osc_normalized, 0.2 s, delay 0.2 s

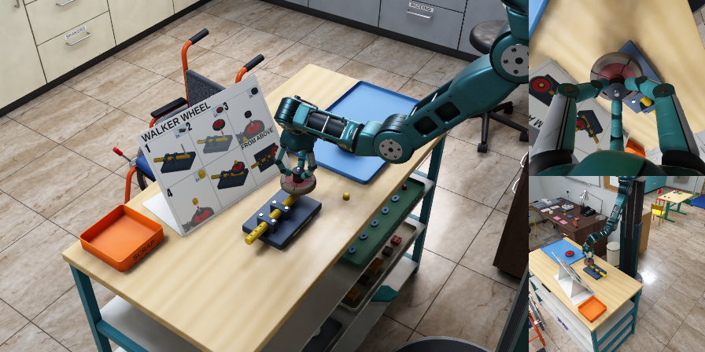R 549 -125 129, 0 0 -100, -4 100 0, 30, tips 0 -22 152, 19 11 152, -23 13 151. Base. Camera 136 1105 1201, 29 -71 -64, -93 -37 -2

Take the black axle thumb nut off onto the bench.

[0.000, 0.000, 0.007, 0.002, 0.009, 0.548, 0.83, 0.000, 0.030, -0.013, -0.029, -0.015, -0.015, 0.029, -0.015, -0.014, 0.000, 0.000, 0.000]
